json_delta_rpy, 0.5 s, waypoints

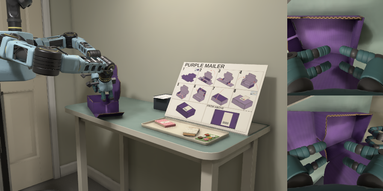R 472 -101 891, 3 65 -76, -17 75 63, 30, tips 18 -23 109, 19 23 109, -19 23 109, -19 -26 110. L 460 66 882, 11 -21 -97, -8 97 -22, 14, tips 19 15 109, 19 -16 109, -19 -15 109, -19 16 109. Base. Camera 345 -1423 1126, 24 95 -17, 97 -25 0

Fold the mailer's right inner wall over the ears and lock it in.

{"right": {"position": {"x": -0.7, "y": -116.1, "z": -33.2}, "rotation": {"roll": -1.7, "pitch": 4.3, "yaw": -0.4}, "thumb": {"thumb_x": 1.0, "thumb_y": -0.8, "thumb_z": 0.0}, "index": {"index_x": 0.0, "index_y": -0.2, "index_z": 0.2}, "middle": {"middle_x": 0.0, "middle_y": -0.3, "middle_z": 0.6}, "ring": {"ring_x": 0.0, "ring_y": 2.4, "ring_z": -1.1}}, "left": {"position": {"x": 6.5, "y": -44.4, "z": -71.9}, "rotation": {"roll": -0.1, "pitch": 3.0, "yaw": 0.1}, "grip": 0.00, "thumb": {"thumb_x": 0.0, "thumb_y": -9.5, "thumb_z": 0.0}, "index": {"index_x": 0.0, "index_y": 9.1, "index_z": 0.0}, "middle": {"middle_x": 0.0, "middle_y": 9.1, "middle_z": 0.0}, "ring": {"ring_x": 0.0, "ring_y": -9.1, "ring_z": 0.0}}, "base": {"forward": 0.1, "left": 0.3, "turn_left": 0.0}}
